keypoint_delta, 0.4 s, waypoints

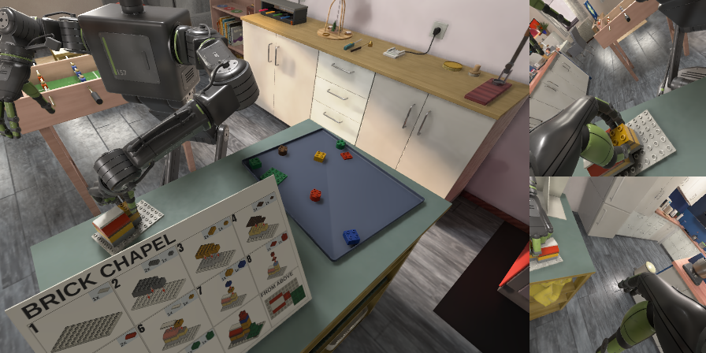R -594 399 628, 0 100 0, -22 0 -98, 96, tips 15 -12 123, 21 106 124, 4 106 125, -13 107 122, -28 104 102. L -351 556 480, 0 100 1, 79 1 -61, 27, tips 16 -25 124, 24 -67 125, 6 -67 125, -10 -43 56, -22 -42 51. Base. Camera 626, 1 69 73, 100 -1 0

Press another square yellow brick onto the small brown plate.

R500500499500501500500501500 L500512499488500511514501491t504460483i498518494m499518493r500500500l500501500 B500500500
